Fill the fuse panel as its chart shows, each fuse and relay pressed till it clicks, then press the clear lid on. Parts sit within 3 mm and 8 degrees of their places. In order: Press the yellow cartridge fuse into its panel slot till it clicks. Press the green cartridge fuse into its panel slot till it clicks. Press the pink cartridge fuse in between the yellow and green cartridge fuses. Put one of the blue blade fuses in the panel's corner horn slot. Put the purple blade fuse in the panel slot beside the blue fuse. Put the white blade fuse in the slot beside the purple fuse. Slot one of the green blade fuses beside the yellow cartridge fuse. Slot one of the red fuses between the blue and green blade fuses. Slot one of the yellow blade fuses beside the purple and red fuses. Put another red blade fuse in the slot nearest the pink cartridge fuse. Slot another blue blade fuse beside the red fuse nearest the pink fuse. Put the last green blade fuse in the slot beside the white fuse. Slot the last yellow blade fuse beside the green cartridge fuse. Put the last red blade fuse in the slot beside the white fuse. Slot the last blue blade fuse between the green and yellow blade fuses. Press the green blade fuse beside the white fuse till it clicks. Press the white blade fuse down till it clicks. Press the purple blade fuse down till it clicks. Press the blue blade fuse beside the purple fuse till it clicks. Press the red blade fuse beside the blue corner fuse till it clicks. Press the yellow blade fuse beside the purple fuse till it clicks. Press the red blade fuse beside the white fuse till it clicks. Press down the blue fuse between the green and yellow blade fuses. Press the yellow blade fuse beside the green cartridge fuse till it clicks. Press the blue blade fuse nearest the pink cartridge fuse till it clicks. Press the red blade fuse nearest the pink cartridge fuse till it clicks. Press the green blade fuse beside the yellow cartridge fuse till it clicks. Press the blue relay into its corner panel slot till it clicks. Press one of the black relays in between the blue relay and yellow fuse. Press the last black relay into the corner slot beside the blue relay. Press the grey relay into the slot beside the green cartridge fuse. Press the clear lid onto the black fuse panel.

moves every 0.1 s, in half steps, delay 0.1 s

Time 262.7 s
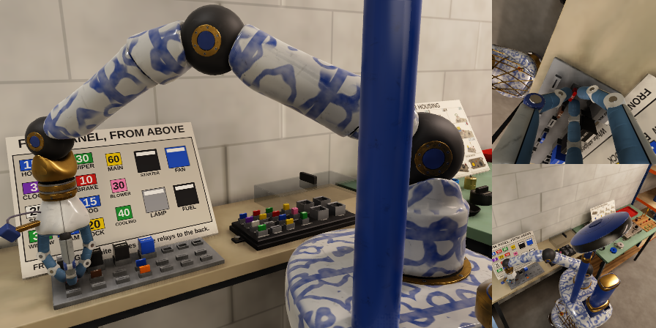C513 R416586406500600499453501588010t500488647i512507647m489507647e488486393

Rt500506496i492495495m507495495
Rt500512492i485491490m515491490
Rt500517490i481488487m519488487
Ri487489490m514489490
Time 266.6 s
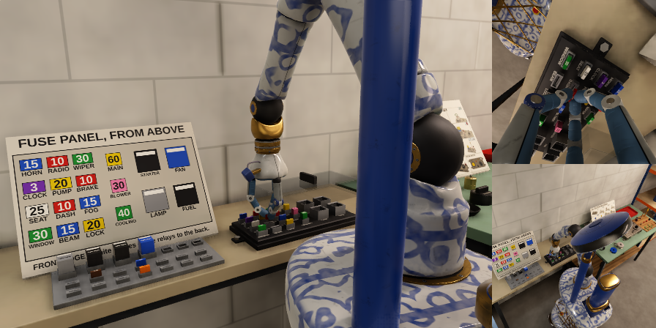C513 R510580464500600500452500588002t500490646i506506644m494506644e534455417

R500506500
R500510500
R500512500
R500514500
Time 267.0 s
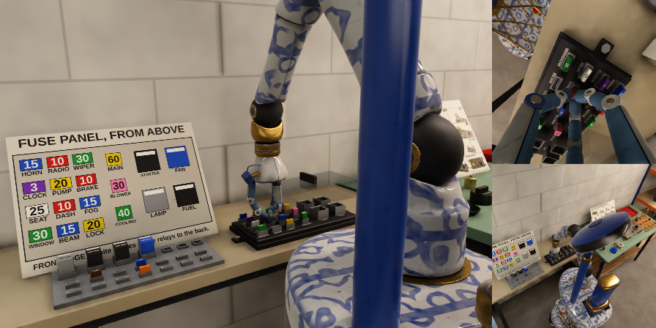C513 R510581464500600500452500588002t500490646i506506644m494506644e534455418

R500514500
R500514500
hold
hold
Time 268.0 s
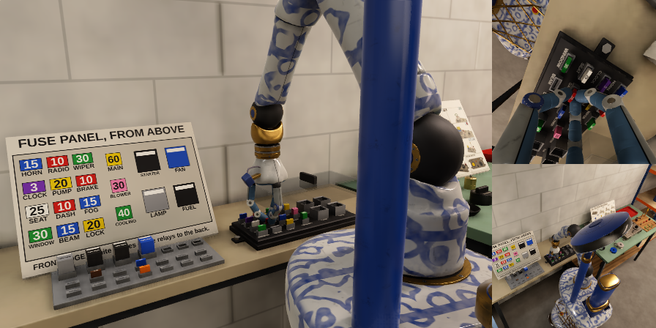C513 R510582464500600500453500588006t500488646i507507644m493507645e533456418

R495466497t500498500i502501500m498501500
R473460482t500492500i507503501m493503501
R449464467i508503501m492503501
R427476453i508502502m492502502
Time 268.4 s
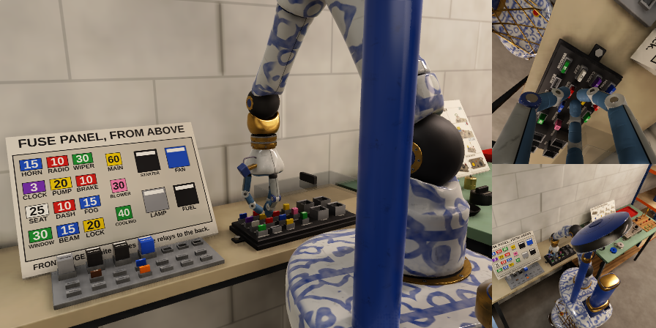C513 R506575461500600500452500588014t500483646i511509645m489509645e535453415

R416486448
R411496445i503501501m497501501
R411500443
R413500442
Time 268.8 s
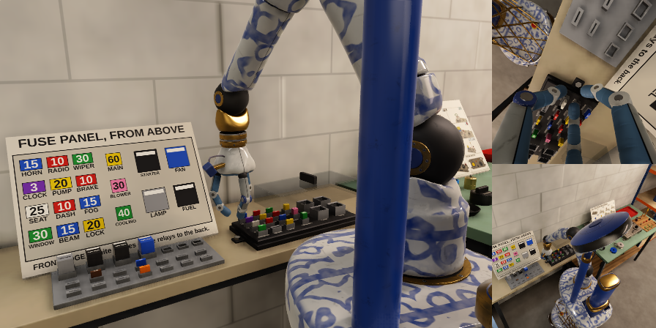C513 R488573450500600500452500588025t500480646i517510646m483510646e530453409

R411500443
R411500443
R413500442e457518473
R413498442
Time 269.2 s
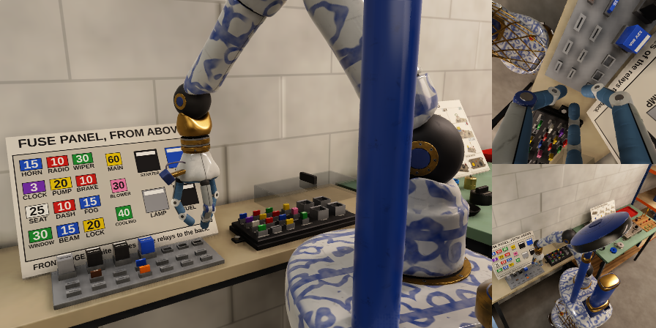C513 R470573438500600500453500588025t500480646i518511646m482511647e522456405

R411500443
R416506448
R423512450500500502500
R439520461
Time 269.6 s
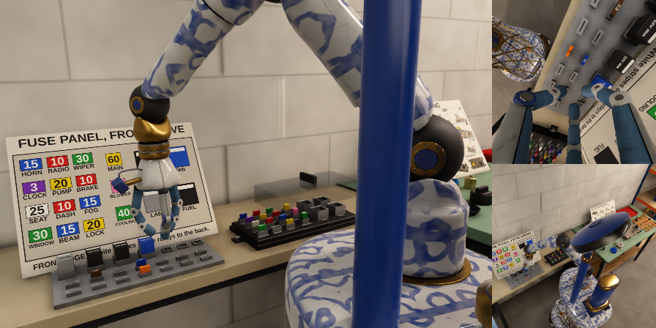C513 R452574426501600500453501588025t500480646i518511646m482511647e512461400

R457526473
R476528485
R492522494
R500512500
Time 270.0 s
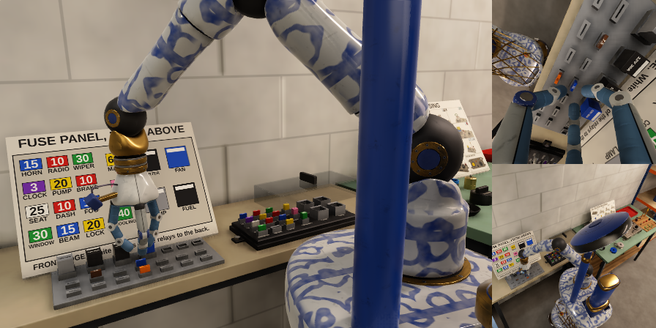C513 R444579421500600500453500588025t500480646i518511646m482511647e505466398

hold
hold
hold
R500514500t500504500i496497500m504497500
R498526500
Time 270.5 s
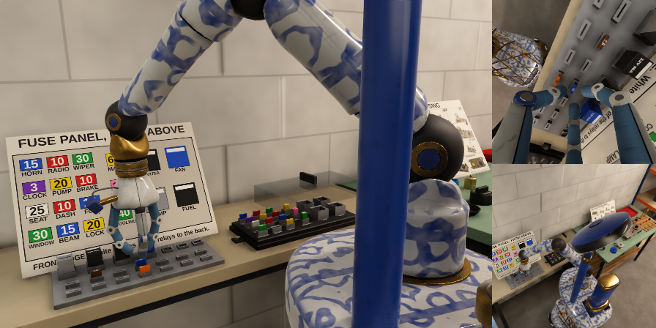C513 R444580421500600500453500588025t500480646i518511646m482511647e504467398

R499528502t500504500m504497500
R500520502t500504500i496498500m505497500
R500510500t500504500i496498500
R500504500t500504500i496498500m505498500
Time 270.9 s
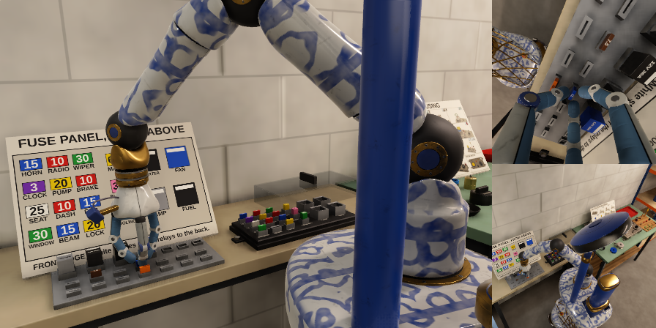C513 R444585421500600500453500588014t500485646i513508647m487507647e502470399

Rt500504500i496497500m505497500
Rt500499500i495497500m505497500
Rt500502499i496498498m504497498
Rt500509495i490494493m510494493
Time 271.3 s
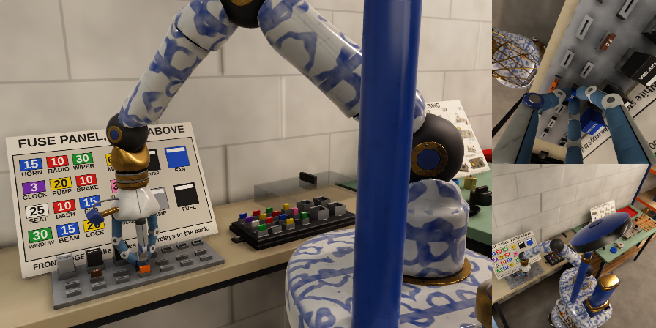C513 R444586421500600500453500588008t500487647i510506647m491506648e502470399

Rt500516492i485490489m516490488
Rt500517491i485490489m516489488
Ri484490488
R500496500m516489488
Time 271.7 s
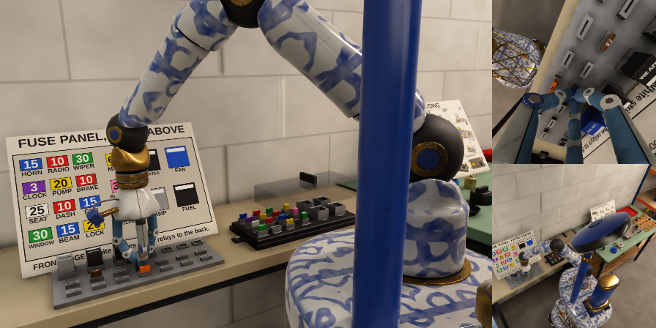C513 R444586421500600500453500588001t500489646i506505645m495504645e502470399

R500482500
R504466501
R521450510
R542440521
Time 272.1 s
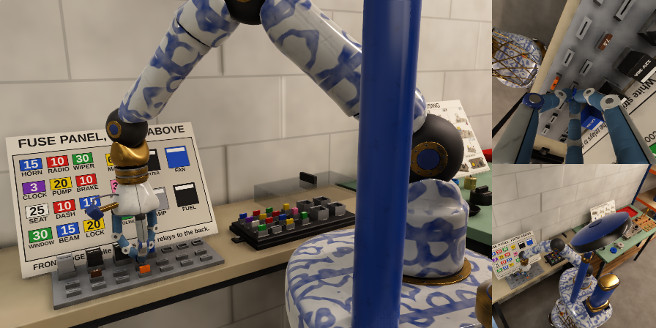C513 R444581421500600500453500588001t500489646i506505645m495505645e506466398

R568454535
R586474544
R595488548
R598496549
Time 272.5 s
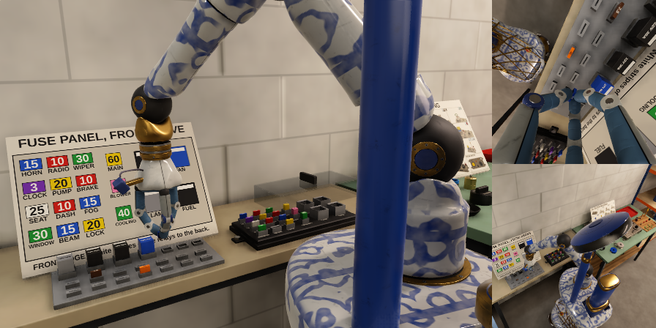C513 R456573428499600500453500588001t500489646i506505645m495505645e515459400

R598500551
R598500551
R598500549
R598500549500500498500
